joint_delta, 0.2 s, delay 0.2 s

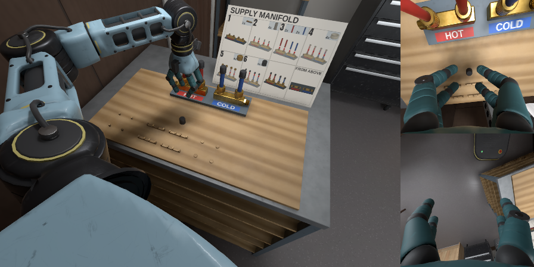R joints 150 53 -130 92 -58 101 119, 446 -320 360, 0 0 -100, 0 100 0, 112, tips 19 -66 131, 19 66 131, -19 66 131, -19 -66 131. L joints 75 81 -73 99 -93 92 -60, 440 440 138, 1 1 -100, 22 -98 -1, 32, tips 18 24 131, 19 -24 131, -19 -24 131, -19 23 131. Torso joints 731. Base. Head 44 53. Camera 106 52 563, 44 42 -80, 69 -72 0

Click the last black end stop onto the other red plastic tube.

R500500500500499499500500t500500500i500500500m500500500r500500500 L408585445631476359633499i500500500m500500500r500499500 B500500500
